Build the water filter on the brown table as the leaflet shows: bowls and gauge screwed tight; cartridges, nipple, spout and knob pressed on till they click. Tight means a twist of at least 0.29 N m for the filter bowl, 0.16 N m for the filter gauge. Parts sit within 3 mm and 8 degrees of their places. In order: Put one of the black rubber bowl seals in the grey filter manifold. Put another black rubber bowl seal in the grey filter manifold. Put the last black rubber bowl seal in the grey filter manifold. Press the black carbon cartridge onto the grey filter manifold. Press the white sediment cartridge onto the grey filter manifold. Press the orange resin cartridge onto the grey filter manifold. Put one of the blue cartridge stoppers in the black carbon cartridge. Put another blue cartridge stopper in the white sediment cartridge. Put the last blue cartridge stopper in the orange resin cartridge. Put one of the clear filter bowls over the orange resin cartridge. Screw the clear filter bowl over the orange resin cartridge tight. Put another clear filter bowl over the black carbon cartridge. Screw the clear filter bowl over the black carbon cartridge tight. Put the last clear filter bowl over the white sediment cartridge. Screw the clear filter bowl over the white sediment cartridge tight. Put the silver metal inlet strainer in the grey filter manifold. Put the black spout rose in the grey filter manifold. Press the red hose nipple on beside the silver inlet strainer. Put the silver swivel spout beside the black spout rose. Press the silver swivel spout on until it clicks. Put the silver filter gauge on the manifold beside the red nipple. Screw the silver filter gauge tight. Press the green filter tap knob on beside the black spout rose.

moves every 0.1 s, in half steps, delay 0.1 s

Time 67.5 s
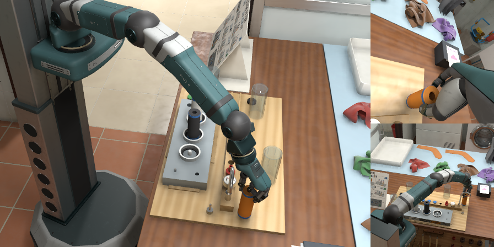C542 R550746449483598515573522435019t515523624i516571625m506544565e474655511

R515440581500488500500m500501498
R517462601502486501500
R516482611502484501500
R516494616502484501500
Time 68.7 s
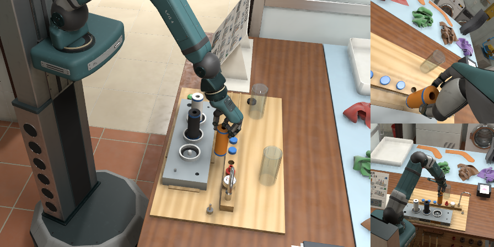C542 R531736501481598511584522450020t515523624i516571625m507545563e465614536

R397500514501510503500
R415500510502510501500
R443500506
R472500500
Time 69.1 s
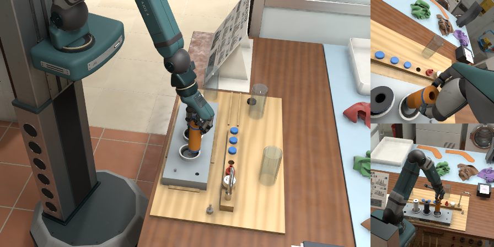C542 R511735504482598513581522445020t516523624i516571625m507545563e455606538

hold
hold
hold
hold
R500500500500500500500
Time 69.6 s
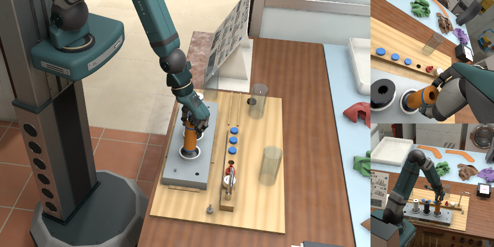C542 R509735504481597513580522445020t516523624i516571625m507545563e453605538

R501502498
R502506497500502500500t504525493
R502510497
R501512498
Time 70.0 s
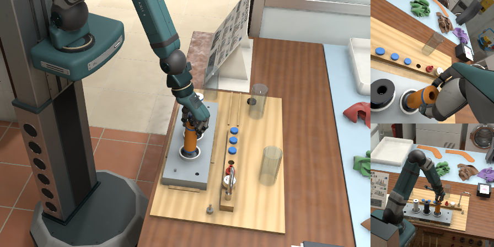C542 R510737504482597513580523444020t516523624i516570625m507545563e454605538

R500510500
R500510500
R500510500
R500512500
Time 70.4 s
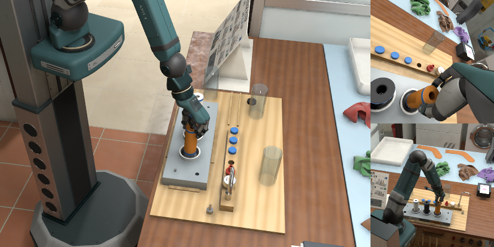C542 R510739504482597513580523444020t517523624i516570625m507545563e455607537

R500512500500500500500
R499512502
R499514502
R500516500
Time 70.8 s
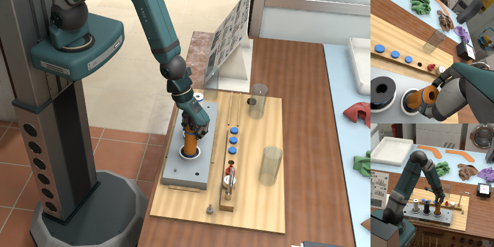C542 R510741504482597513580522444020t517522624i516570625m507545563e457608536

R500518500
R499520502
hold
hold
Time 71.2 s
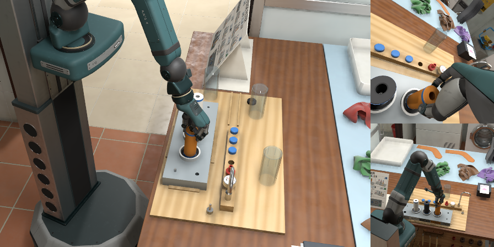C542 R510743504482597513580522444020t517521624i516569625m507545563e458609535

R497508501t503524494i502479494
Rt501511498i500490498
Rt500499500i500501500
R500502500t500498500i500503500
R500480500t500496500i501505500
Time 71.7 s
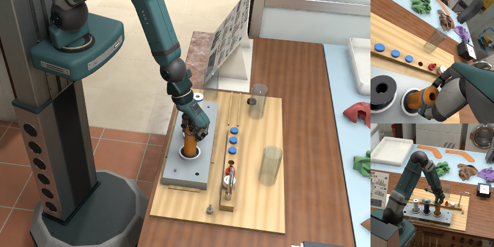C542 R510743504482597513580522444023t517519624i516570625m507545563e458609535

R503458502t499492500i500509501m500499504
R526456506498494496500m500499506
R555472514493490491500t499496500i499505500m500500506
R576504517493488489500t499500500i499502500m500500506
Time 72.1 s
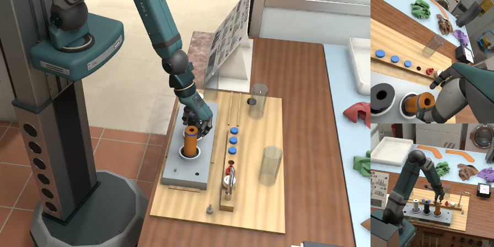C542 R515735505484598510583519447035t516512624i516579626m507544568e456606539

R584532519492488486500m499500506
R581548520492488486500
R578554520492488486500
R577558519494490487500m500500501
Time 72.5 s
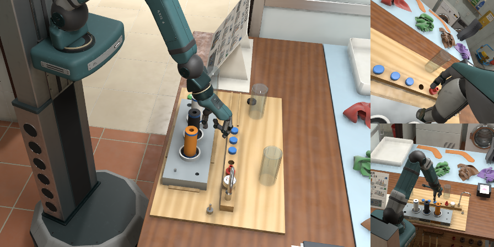C542 R530742508491599505588510453034t515513624i515580626m506544574e464612538

R570558518494490487500
R552554514494494490500
R533546510496496491500
R518528506
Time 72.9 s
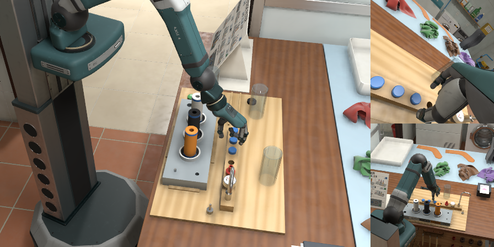C542 R543754510498600501591502458034t515513624i515580626m506544574e475624538

hold
hold
R500500500500500500500
R500500500
R500504500t500505500i500495500
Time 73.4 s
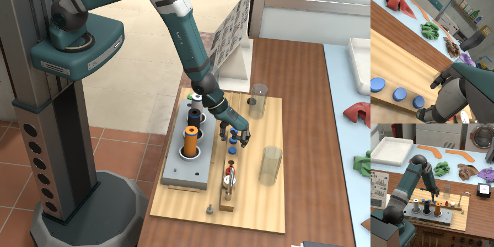C542 R545756511500600500591500458034t515513624i515580626m506544574e477627537

R498518499
R498536499t500505500i500495500
R500544500t500504500i500494500
R500538500t500504500i500494500
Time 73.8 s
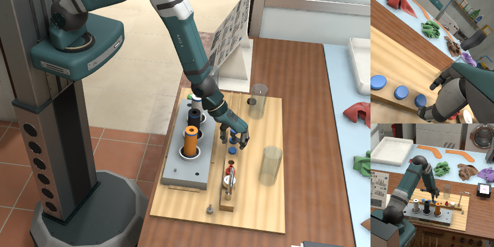C542 R545760511500600500591500458028t516517624i515576626m506544574e479630537

R500522500t500504500i500494500
R500508500t500504500i500494500
Rt500504500i500494500
Rt500504500i500494500
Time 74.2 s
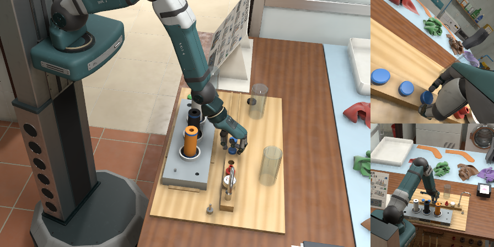C542 R545765511500600500591500458020t516521625i515569626m506544574e481634536

Rt499505500i500494500
Rt499505500i500493500
Rt500501500i500496499
Rt501506498i501491497m500500499
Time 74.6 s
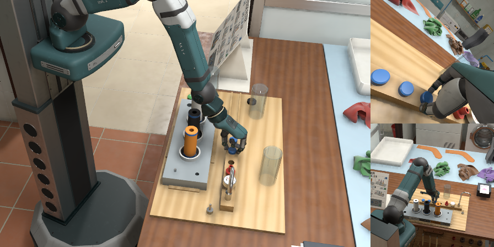C542 R545765511500600500591500458014t515525625i515565627m506544574e481634536

R498502499t501511497i502487495m500500497
Rt501514496i502485495
Rt501513497m500500497
Rt501513497m500500497
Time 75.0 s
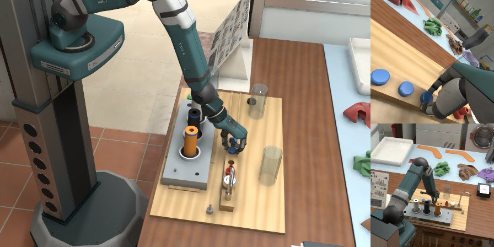C542 R545765511500600500591500458013t516526624i515564625m506544572e481634536

R498498499m500500497
R498484499m500500497
R500464500
R496444502i502485496m500500497
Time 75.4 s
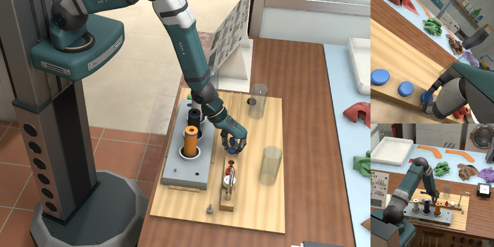C542 R545764511500600500591500458013t516526624i515564625m506544568e480633536

R494432503
R482422508
R468416516m500500497
R450420522
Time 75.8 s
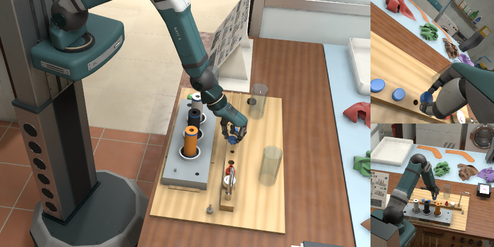C542 R543750512500600500591500458013t516526624i515563626m506544566e474622539

R437428528
R430440533
R424450534
R423458536
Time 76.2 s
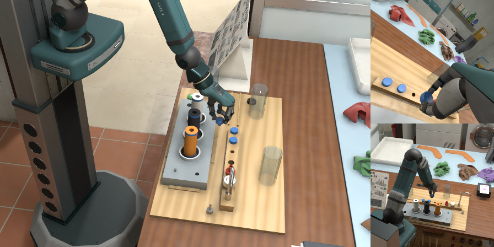C542 R529734518500600500591500458013t516526624i515563626m506544563e458605546

R424464534
R436482530
R453498521
R475506511
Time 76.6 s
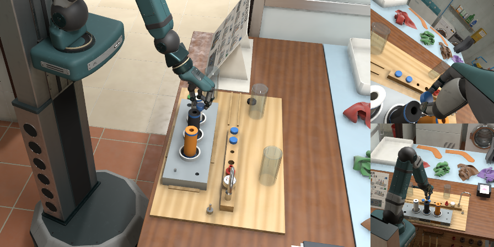C542 R516728524501600500591499458013t516526624i515563626m506544563e449599550

hold
hold
hold
R500502500
R500506500499498502500
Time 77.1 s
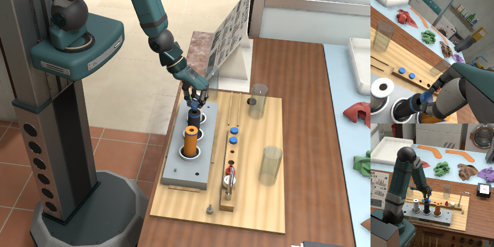C542 R512729525500600500591500458013t516526624i515563626m506544563e448598551

R499510502
R500510500500500500500
R500510500
R500512500
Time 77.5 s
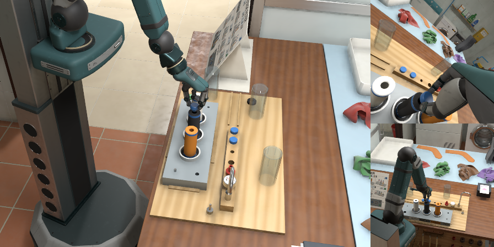C542 R512730526499600500591501459013t516526624i515563626m506544563e449599550

R500512500
R500512500
R500512500
R500512500
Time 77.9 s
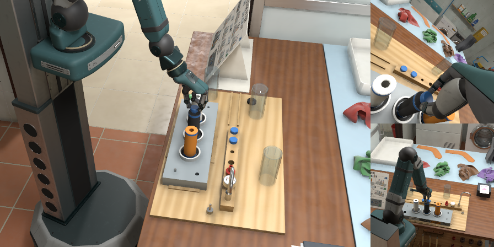C542 R512733526499600500591500459013t516526624i515563626m506544563e451600549

R500512500
hold
hold
hold
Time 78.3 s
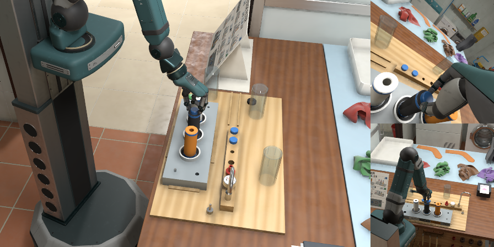C542 R512735526499600500591501459013t516526624i515563626m506544563e453601548

Rt500511497i502488496m500501499
Rt500505499i501495499m500501500
R500498500t500499500i500501500m500499500
R500494500t500497500i500503500m500499501
R507474500t500496500i500505500
